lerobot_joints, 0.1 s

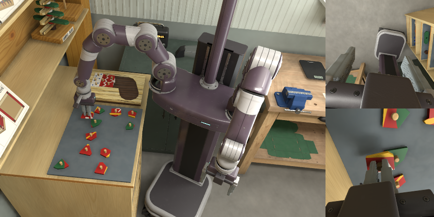R joints 62 32 41 87 3 19 90, 237 -519 77, 2 0 -100, -43 90 -1, 11. L joints 3 12 23 111 0 35 -3, 395 207 235, 0 0 -100, 0 -100 0, 94. Torso joints 874. Base. Camera 950 193 1127, -64 -27 -72, -45 89 7
{"right_j1.pos": 62.4, "right_j2.pos": 32.1, "right_j3.pos": 41.1, "right_j4.pos": 87.0, "right_j5.pos": 2.5, "right_j6.pos": 19.2, "right_j7.pos": 89.7, "right_grip.pos": 11, "left_j1.pos": 3.3, "left_j2.pos": 12.0, "left_j3.pos": 22.9, "left_j4.pos": 110.6, "left_j5.pos": 0.1, "left_j6.pos": 34.6, "left_j7.pos": -3.3, "left_grip.pos": 100, "t1.pos": 873.8, "forward.pos": 0.0, "left.pos": 0.0, "turn_left.pos": 0.0}

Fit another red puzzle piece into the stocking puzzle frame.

{"right_j1.pos": 71.8, "right_j2.pos": 30.2, "right_j3.pos": 42.4, "right_j4.pos": 89.8, "right_j5.pos": 0.7, "right_j6.pos": 17.4, "right_j7.pos": 96.6, "right_grip.pos": 0, "left_j1.pos": 3.2, "left_j2.pos": 12.1, "left_j3.pos": 22.9, "left_j4.pos": 110.6, "left_j5.pos": 0.0, "left_j6.pos": 34.5, "left_j7.pos": -3.2, "left_grip.pos": 100, "t1.pos": 873.8, "forward.pos": -0.1, "left.pos": -0.1, "turn_left.pos": 0.0}
